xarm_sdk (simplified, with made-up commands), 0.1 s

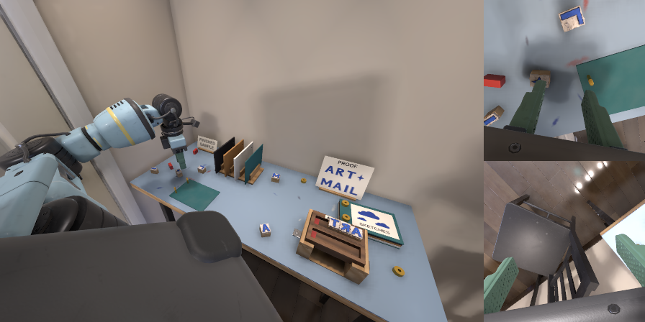R 388 -190 324, 0 0 -100, 0 100 0, 110. L 266 643 80, 0 -1 -100, -4 -100 1, 41. Base. Head 57 35. Camera 173 74 454, 44 69 -57, 84 -54 0
right.set_servo_cartesian([388.0, -190.3, 324.0, 179.9, 0.0, 179.9])
right.set_gripper_position(850)
left.set_servo_cartesian([265.6, 642.9, 79.8, 179.7, -0.3, -2.5])
left.set_gripper_position(320)
base.move(0.0, 0.0, 0.0)
head.move(57.4, 34.8)

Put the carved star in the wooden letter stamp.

right.set_servo_cartesian([388.0, -190.3, 324.2, 179.9, 0.0, 179.9])
left.set_servo_cartesian([252.5, 669.4, 69.8, 180.2, -0.3, 1.2])
base.move(-0.2, 0.1, 0.0)
head.move(57.3, 34.9)
